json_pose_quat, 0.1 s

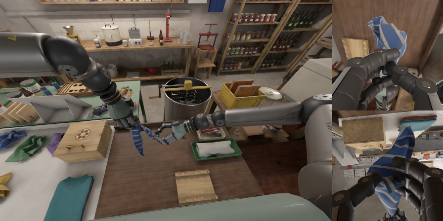R 440 -1 268, 0 93 -38, -100 0 1, 16, tips 0 -18 145, 23 15 146, 0 15 146, -23 16 146. L 437 103 389, -1 -24 -97, 100 0 -1, 0, tips 0 5 144, 23 7 143, 0 -11 150, -23 5 143. Base. Camera 135 -9 778, 68 -8 -73, -11 -99 0
{"right": {"position": [0.440, -0.001, 0.268], "rotation": [0.392, -0.586, 0.587, 0.397], "gripper": 0.016, "thumb": [0.000, -0.018, 0.145], "index": [0.023, 0.015, 0.146], "middle": [0.000, 0.015, 0.146], "ring": [-0.023, 0.016, 0.146]}, "left": {"position": [0.437, 0.103, 0.389], "rotation": [0.081, 0.702, 0.702, -0.087], "gripper": 0.000, "thumb": [0.000, 0.005, 0.144], "index": [0.023, 0.007, 0.143], "middle": [0.000, -0.011, 0.150], "ring": [-0.023, 0.005, 0.143]}, "base": [0.000, 0.000, 0.000]}

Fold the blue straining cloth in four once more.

{"right": {"position": [0.440, -0.004, 0.269], "gripper": 0.021, "thumb": [0.000, -0.020, 0.145], "index": [0.023, 0.018, 0.146], "middle": [0.000, 0.019, 0.147], "ring": [-0.023, 0.019, 0.146]}, "left": {"thumb": [0.000, -0.009, 0.137], "middle": [0.000, 0.006, 0.143], "ring": [-0.023, 0.006, 0.143]}}
